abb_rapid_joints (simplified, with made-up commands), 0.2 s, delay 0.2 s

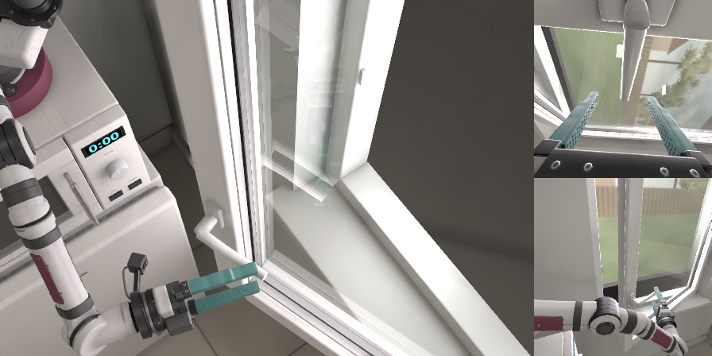R joints -35 93 43 62 104 -78, 303 508 1205, -49 87 0, 1 1 100, 80. Camera 623 610 2238, -42 -9 -90, -18 98 -2
MoveAbsJ [-35.1,93.1,42.7,61.9,103.5,-77.5], v10, fine, tool0;
g_MoveTo 80.0;

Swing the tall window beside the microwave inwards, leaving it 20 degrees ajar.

MoveAbsJ [-27.3,92.2,44.7,52.4,111.2,-82.3], v200, fine, tool0;
